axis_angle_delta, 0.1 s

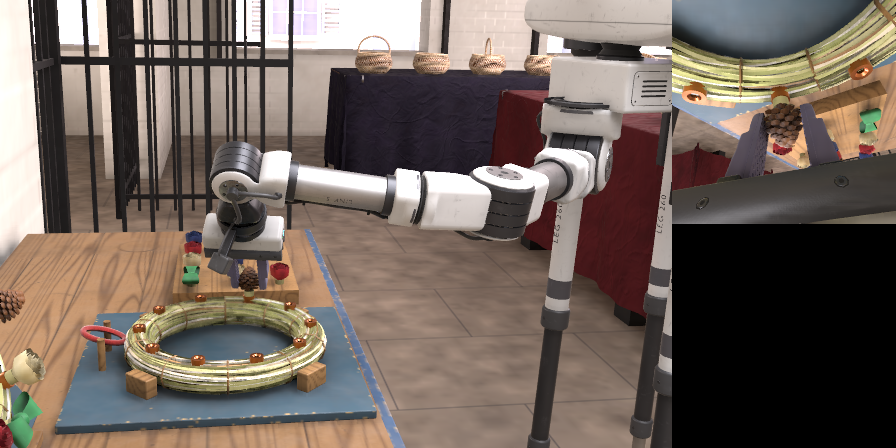R 837 -1 85, -22 -49 -85, 91 -42 1, 31. Base. Camera 1174 1117 482, -38 -89 -26, -92 39 2

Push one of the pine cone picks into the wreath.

position: 0.0 0.1 -0.4; rotation: 0.99 -0.10 0.00 0.5; gripper: 5.2
base: 0.0 0.0 0.0
